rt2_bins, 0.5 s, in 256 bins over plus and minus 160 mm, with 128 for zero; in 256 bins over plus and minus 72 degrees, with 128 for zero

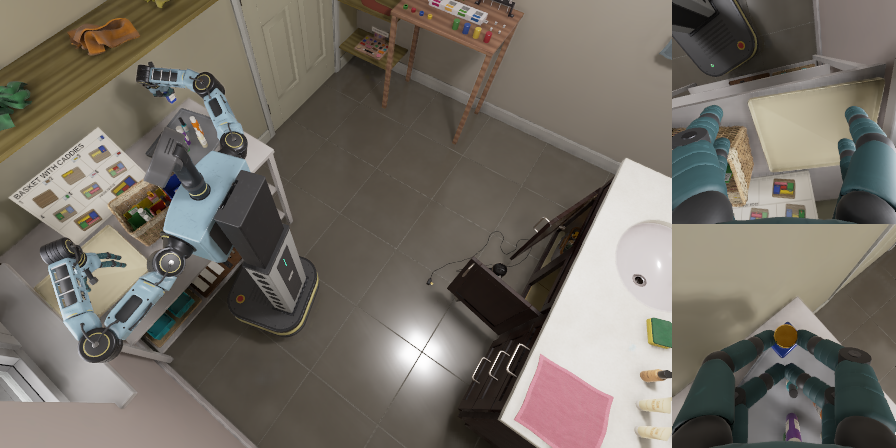R 629 -538 985, 29 -44 -85, -83 -55 0, 15, tips 19 -14 131, 19 17 131, -19 6 128, -19 -5 128. L 346 314 1022, 4 -3 -100, 50 87 0, 112, tips 19 66 131, 19 -66 131, -19 -66 131, -19 66 131. Base. Camera -587 425 2210, 17 -41 -90, -94 -33 -3

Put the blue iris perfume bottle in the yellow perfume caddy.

0 103 212 155 128 128 150 254 128 128 128 128 128 128 128 128 128 128 128 128 128 128 128 128 128 128 0 128 128 128 128 128 128 128 128 128 128 128 128 128 128 128
